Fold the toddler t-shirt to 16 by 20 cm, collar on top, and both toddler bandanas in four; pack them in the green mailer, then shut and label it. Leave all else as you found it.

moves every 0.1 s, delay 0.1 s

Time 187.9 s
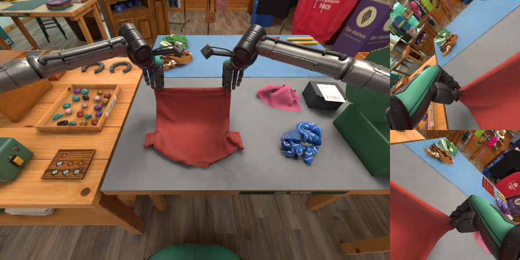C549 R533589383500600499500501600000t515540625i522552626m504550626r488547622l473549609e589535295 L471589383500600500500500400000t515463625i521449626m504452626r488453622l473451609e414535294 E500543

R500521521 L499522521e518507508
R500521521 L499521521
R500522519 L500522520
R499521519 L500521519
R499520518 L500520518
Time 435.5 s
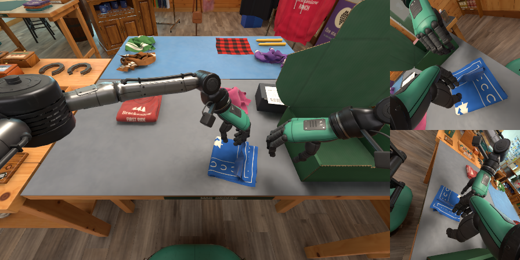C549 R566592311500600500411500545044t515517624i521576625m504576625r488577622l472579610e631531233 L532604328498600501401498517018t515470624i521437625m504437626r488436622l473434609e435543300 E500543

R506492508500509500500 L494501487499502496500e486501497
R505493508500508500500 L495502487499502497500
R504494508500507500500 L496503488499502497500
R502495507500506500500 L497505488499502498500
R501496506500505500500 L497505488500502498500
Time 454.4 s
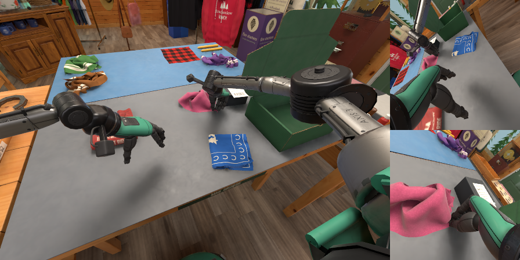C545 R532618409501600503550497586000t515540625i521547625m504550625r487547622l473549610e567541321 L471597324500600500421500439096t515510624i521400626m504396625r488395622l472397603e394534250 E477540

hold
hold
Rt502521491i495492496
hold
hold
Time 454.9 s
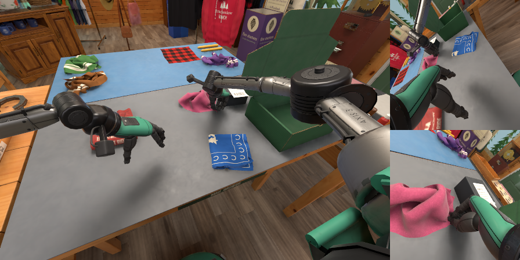C545 R532619409501600503550497586000t514544624i522548625m505549626r487547622l473549610e567541321 L471597324500600500421500439096t515510624i521400626m504396625r488395622l472397603e394534250 E477540

Ri499487494
hold
hold
Ri495491496
Ri495493497
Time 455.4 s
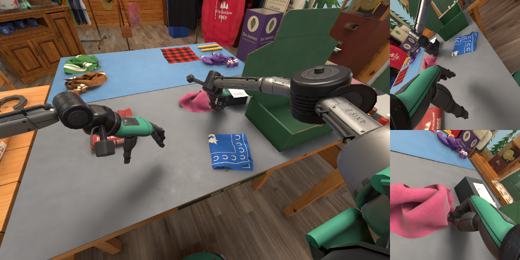C545 R532619409502600503550496586000t515548622i524544623m505548625r487547622l473549610e567541321 L471597324500600500421500439096t515510624i521400626m504396625r488395622l472397603e394534250 E477540

Rt503513494i496492496
Ri498489495
hold
Ri497491496
hold
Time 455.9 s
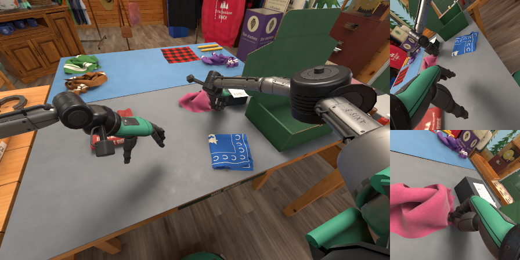C545 R532619409502600503550496586000t514549622i524546624m505548625r487547622l473549610e567541321 L471597324500600500421500439096t515510624i521400626m504396625r488395622l472397603e394534250 E477540

hold
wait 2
R499495498
R497487497
R495478495
R495474493
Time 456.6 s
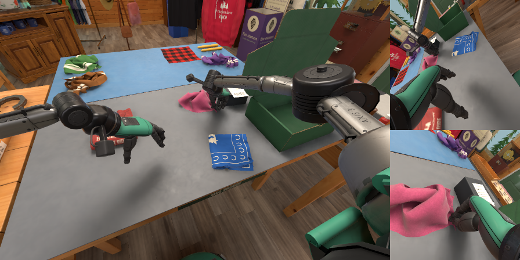C545 R532616408502600503550496586000t514549622i523546624m504548625r487547622l473549610e569539320 L471597324500600500421500439096t515510624i521400626m504396625r488395622l472397603e393534250 E477540

R494472491500499500500m500494497
R492472489500497500500
R491474487500495500500e512484498
R492477486499495500500t501495502i498503501m500502500r500504500l500504500
R493480487499496500500
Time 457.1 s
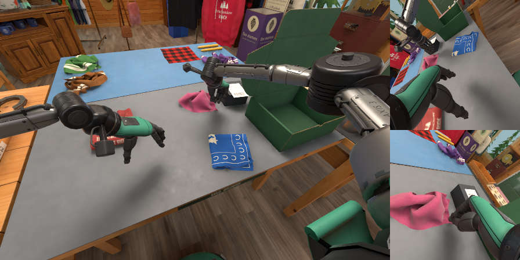C545 R527601402501600504545496589000t513549622i522547625m504548625r487548622l473550610e575532320 L471597324500600500421500439096t515510624i521400626m504396625r488395622l472397603e393534250 E477540

R494485489499497500500t502496502
R495491493t502497501i500501500r500501500
R498496497t501494501i501501500m500501500
Rt501493501i501502501m500501501
Rt500493501i501503501m499502501
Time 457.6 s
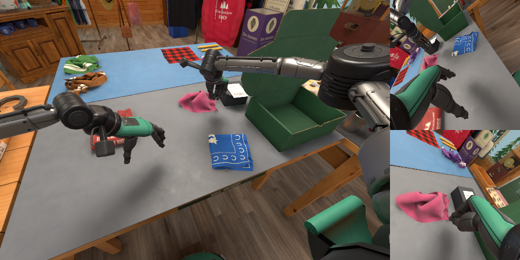C545 R526597399501600503543497590000t513548621i522548625m503549625r487551622l473553610e577530319 L471597324500600500421500439096t515510624i521400626m504396625r488395622l472397603e394534250 E477540

Rt500495500i501503501m499502501
Rt500496500i502503501
R501502502t499494501i502506502m499504502r500502500l499502500
R502504504500502499500t499483503i503515504m499514503r500509500l499507501
R502507507500504499500t498472503i502525504m498523503r500520500l498519500
R502509509500505500500t499473502i500523501m500520501l500520500
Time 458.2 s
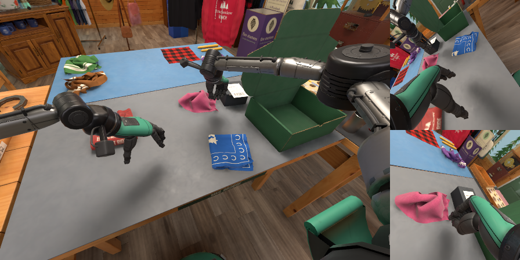C545 R526599400502600503545497589014t512532623i525561628m502562627r487560622l471562610e575531320 L471597324500600500421500439096t515510624i521400626m504396625r488395622l472397603e393534250 E477540

R502511510501506500500t501484500i500516500m501514499r501510500
R503513510501507500500i499508498m502507499r500508500l501508499
R503515509500507500500t502499500i498503498m501504499
R503515509500507500500m501501499
R503516508501507500500i498500499
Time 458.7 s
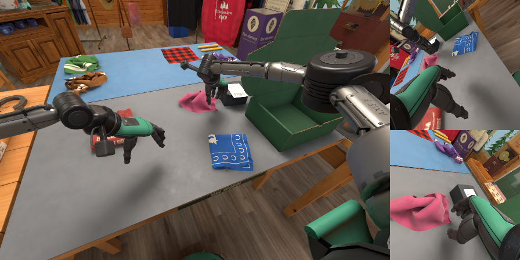C545 R528606405502600502555497583044t513517623i523576627m503576626r487576622l472578609e568535321 L471597324500600500421500439096t515510624i521400626m504396625r488395622l472397603e394534250 E477540

R502517507501507500500t501501501i499500499
R502517506
R501517505500502500500
R501516504i499499500
R501515503
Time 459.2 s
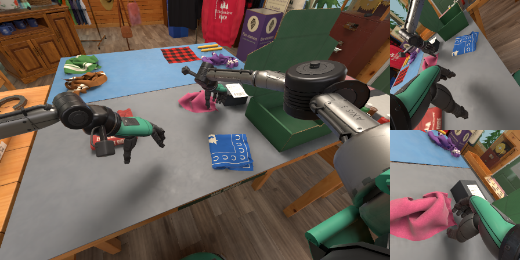C545 R529614408502600503561497579043t514518624i522576626m504576626r487576622l472578609e561541321 L471597324500600500421500439096t515510624i521400626m504396625r488395622l472397603e394534250 E477540

R501513502t501500500
R501512501e494503500
R500508500
hold
hold
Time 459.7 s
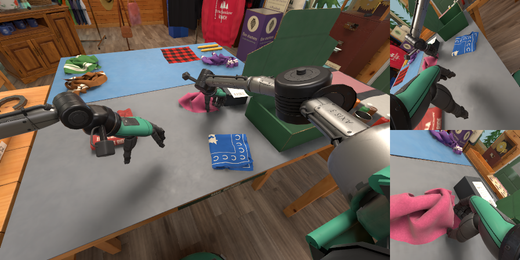C545 R529618409502600503560497580042t514518624i521575626m504576626r487576622l472578609e559542322 L471597324500600500421500439096t515510624i521400626m504396625r488395622l472397603e394534250 E477540

R501503500
hold
Rt501502501i500495500m500496500r500497500l501497500
Rt501504501i500493500m500494500r500494500l501494500
Ri500493499
R501504500t501506500i500493500m500494500r500494500l500495500
Rt501506500i500494500m500494500r500494500l500495500
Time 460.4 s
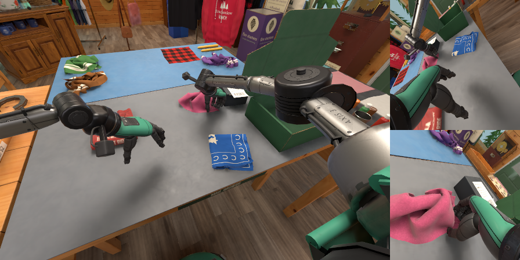C545 R529618409502600503560497580034t514520625i521568625m504570626r487570622l473572609e559542322 L471597324500600500421500439096t515510624i521400626m504396625r488395622l472397603e394534250 E477540

Rt501507500i500495500m500494500r500494500l500495500
Rt501507500i500493500m500494500r500494500l500495500
Rt501507500i500494500m500494500r500494500l500495500
Rt501507500i500494500m500494500r500494500l500495500
Rt501507499i500493499m500494499r500494500l500495500
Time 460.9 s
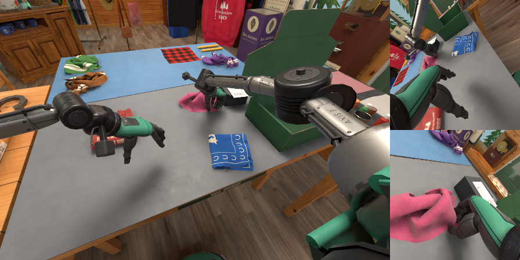C545 R529618409502600503560497580016t514528625i521558626m504560626r487560622l473564609e559542322 L471597324500600500421500439096t515510624i521400626m504396625r488395622l472397603e394534250 E477540

Rt501508499i500493499m500494499r500494500l500495500
Rt500507500i500494500m500494500r500494500l500495500
Rt500505500i500495500m500495500r500494499l500495500
Rt500506500i500495499m500495500r500494499l500495500
Rt500507500m500494500r500495500l500495500
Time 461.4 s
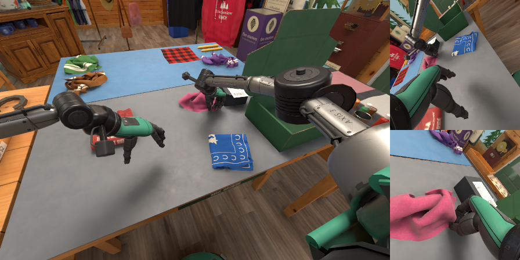C545 R529618409502600503560497580003t515534625i521551626m503552626r487551622l472557609e559542322 L471597324500600500421500439096t515510624i521400626m504396625r488395622l472397603e394534250 E477540

Rt500504499m501499500l500494500
Rt501513496i499492497m501496498l500495500
Rt502521492i498488495m501494497
Rt502526491i498486494m500493497
hold
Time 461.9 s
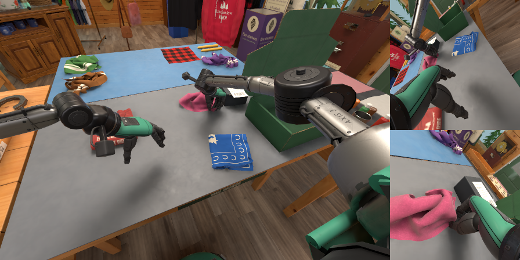C545 R529618409502600503560496580000t514537625i518551626m503549625r487547622l472549609e559542322 L471597324500600500421500439096t515510624i521400626m504396625r488395622l472397603e394534250 E477540

Rt503525491
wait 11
R501497499
R499489498
R498480496
R496473494500499500500
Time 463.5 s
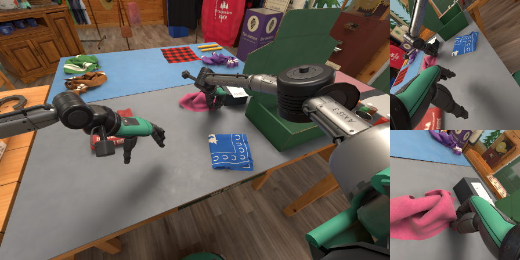C546 R528615408502600503561496580000t514537625i518551626m503549626r487547622l472549609e561540321 L471597324500600500421500439096t515510624i521400626m504396625r488395622l472397603e393534250 E477540

R495470492500495500500
R493470491500492500500
R494473489500491500500
R494475487499492500500
R495478488499493500500e515486497
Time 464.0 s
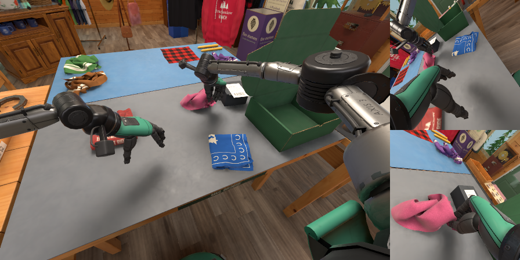C545 R525599403502600503550496587000t514537625i518551626m503549626r487547622l472549609e570533321 L471597324500600500421500439096t515510624i521400626m504396625r488395622l472397603e393534250 E477540

R495483489499494500500e510487498
R497490493500496500500e506493499
hold
hold
hold
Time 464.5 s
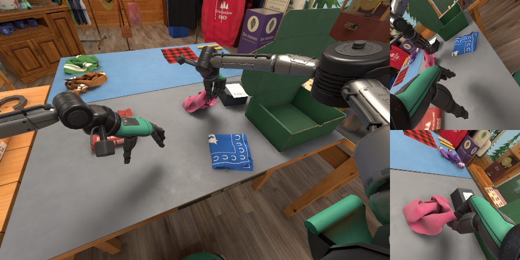C545 R524596401502600503546496589000t514537625i518551626m503549626r487547622l472549609e573529320 L471597324500600500421500439096t515510624i521400626m504396625r488395622l472397603e393534250 E477540

hold
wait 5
R498492498500498500500 L494498497499498498500t500494501i500499499m500503500r500503500l500502501
R496484496501496500500 L488496494498496497500t500492501i500504499m500509500r500505500l500504502
R494476494501495500500 L483494491497494496500i500505499m500505500r500505500
R494474493501494499500 L482493489496493495500t500496500i500499499m500505500r500505500l500505502
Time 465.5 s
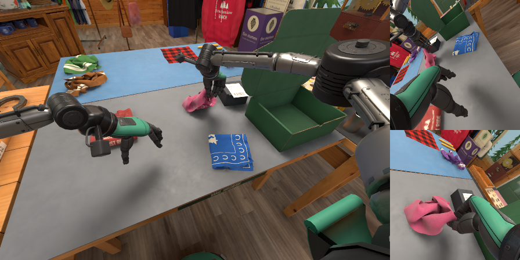C545 R523592400502600504543496590000t514537625i518551626m503549626r487547622l472549609e575528319 L468596322502600498423501436086t515504625i521404627m504402625r488399622l472400605e391534246 E477540

R493472492501493499500 L480493489496492495500t500499500i500498499m500500499r500506500l500501500
R492471491501492500500 L478493489495491494500t500495501i500501500m500502500r500504500l500502501
R491469490501492500500 L476492489495491494500t500499500i500501500m500502500l500501501
R490467489502491499500e509486495 L475491488494490493500t500497500i500501500
R489465487502491499500e508485495 L475491487494490493500t501490500i500505501m500503500
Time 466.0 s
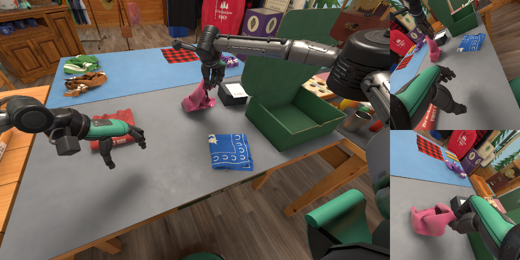C545 R518576395502600507529493595000t514537625i518551626m503549626r487547622l472549609e580522318 L456592316514599491435503424080t515499625i521404626m504405625r488405621l472404606e385535234 E477540

R488464486502490499500e508487495 L475491487494489492500t500499500i500501500m500501500
R486463485502489500500e508489495 L476491488494489492500t500504500
R485462484502488500500e508487495 L476491488494488492500t500507499
R484460482503488500500 L477490489493488492500
R483460480503488500500 L478491490493488492500
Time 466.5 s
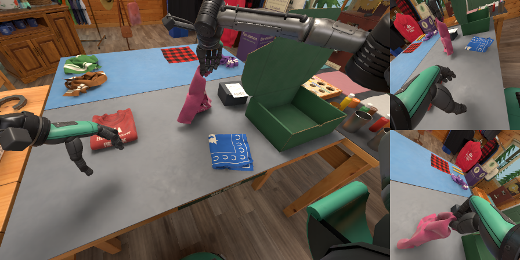C545 R512559388501599511512489599000t514537625i518551626m503549625r487547622l472549609e583516315 L445588310529595486450503413079t515500625i521405626m504406625r488405621l472404607e380534220 E477540

R482459478503487500500 L479491491494488491500
R482461478503487500500 L480491492496488490500
R481463476504487500500 L481490492497488489500
R480466475504487500500e503488495 L482491492498488489500
R480470474503487500500e500487496 L483492492499487489500
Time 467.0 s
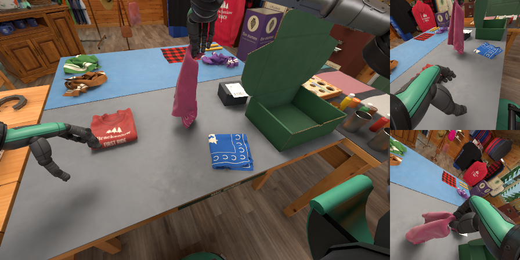C545 R503540377498598518490482598000t514537625i518551626m503548625r487547622l472549609e585510313 L436583306547587487470502405080t515501624i521405626m504406625r488405621l472404607e379534208 E477540

R479474473502487501500 L484492493499487489500
R480477472502487501500 L485491493499488489500
R481481471502487501500 L486492493499489490500
R481482471501487501500 L487492494499489490500
R481483470501487501500 L488493495499489490500
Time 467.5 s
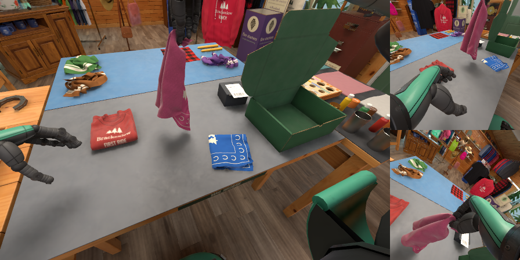C545 R492528363493597521469478592000t514537625i518551625m503548625r487547622l472549609e585507312 L429578303564577498491504400080t515501624i521405626m504406625r488405621l472404607e380534197 E477540

R481485469501488501500 L489494495499489490500
R482487468501489501500e497490497 L491494495499490491500
R483489469501490500500e496491498 L493494496499491492500
R484490471500490500500e496493499 L494494497499491492500
R485492473500491501500 L495495497499492492500
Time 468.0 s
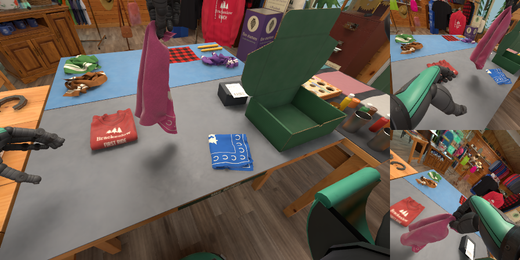C545 R483521348488597522452475584000t514537625i518551626m503548625r487547622l472549609e583503311 L424575301575566509510503401080t515501624i521405626m504406625r488405621l472404607e381532189 E477540

R487494475500492501500 L496496497499493493500
R488496477501493500500 L497497498500494494500
R490496480501494500500 L498497498500495495500
R494498488500496501500 L499498499500497497500
hold
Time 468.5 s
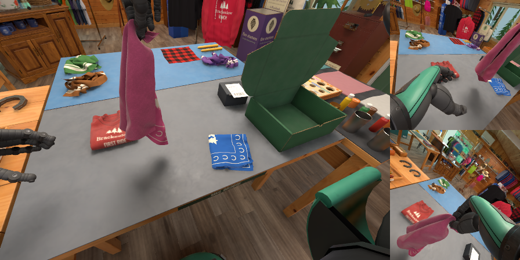C545 R476519336484597521441474577000t514537625i518551626m503548625r487547622l472549609e581502311 L423573300580557518522500402080t515501624i521405626m504406625r488405621l472404607e382532185 E477540

R500500500
hold
hold
hold
hold
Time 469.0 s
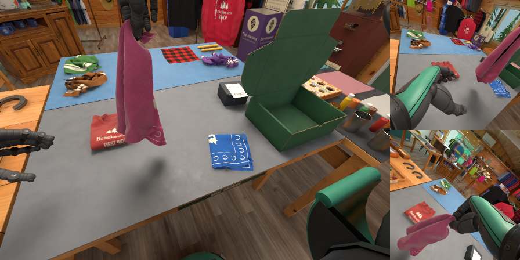C545 R476519336484597520441474577000t514537625i518551626m503548625r487547622l472549609e581502311 L423573300580557518522500402080t515501624i521405626m504406625r488405621l472404607e382532185 E477540

E512495
E535483
E560470
E570465
E557471
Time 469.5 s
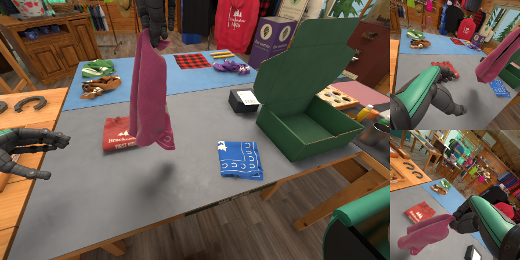C541 R496520338488597523456474586000t514537625i518551626m503548625r487547622l472549609e595504295 L437574312582557503504500400080t515501624i521405626m504406625r488405621l472404607e376534206 E487535

hold
hold
hold
hold
hold
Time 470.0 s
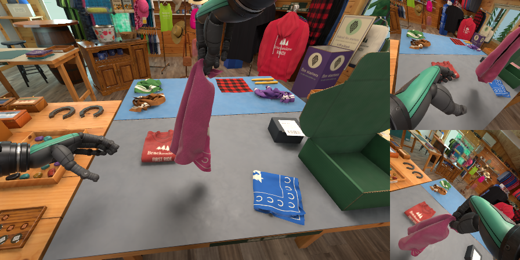C537 R509522337491597524466474590000t514537625i518551626m503548625r487547622l472549609e602505283 L447576319582557493492500400080t515501624i521405626m504406625r488405621l472404607e375535220 E494531

hold
hold
hold
hold
hold
